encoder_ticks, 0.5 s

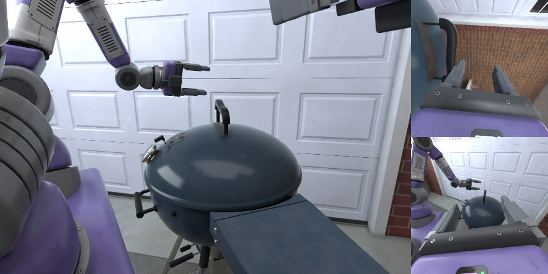R joints 16 5 -15 109 61 95 44, 380 -197 1099, 21 97 -9, 96 -19 20, 94. L joints 1 13 -36 136 -50 -62 -87, 489 319 959, 98 -15 -12, 10 -15 98, 62. Torso joints 88. Camera 115 -429 1050, 43 85 -31, 89 -46 -3
2232,2109,1883,3292,2747,3126,2550,94,2060,2199,1639,3590,1476,1343,1060,62,88

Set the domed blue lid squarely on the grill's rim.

done
